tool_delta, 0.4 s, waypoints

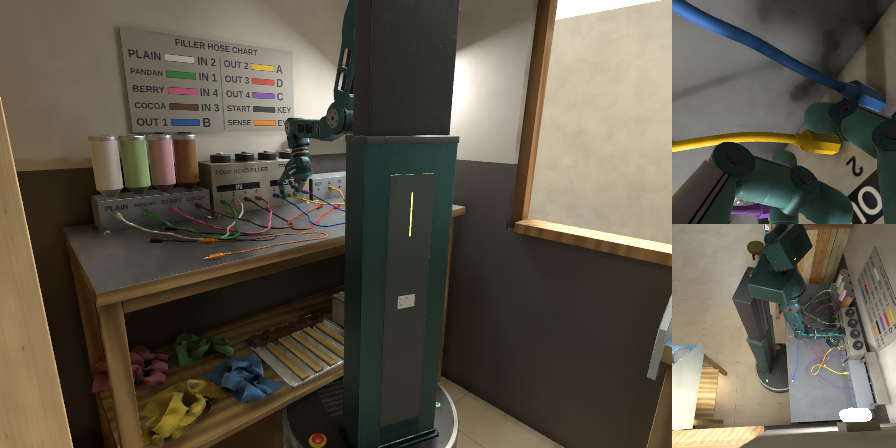R -157 251 1367, -27 91 32, -58 -42 70, 35, tips 0 29 106, 21 12 152, -21 12 152. Base. Camera 298, 0 25 97, 100 -1 0

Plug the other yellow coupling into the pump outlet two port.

R500501500500500500479t500500500i484490496m516490496 B500500500
